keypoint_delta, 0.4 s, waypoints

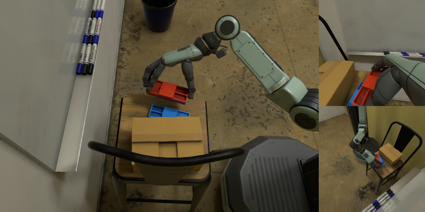R 46 692 438, -20 80 -56, -97 -10 21, 115, tips 20 -20 144, 27 119 151, 5 132 148, -16 129 144. Camera 1438, 2 88 48, 100 -2 0

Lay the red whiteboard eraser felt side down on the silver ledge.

R466467490449500487480499549t497501500i500504499m501494501r500497501
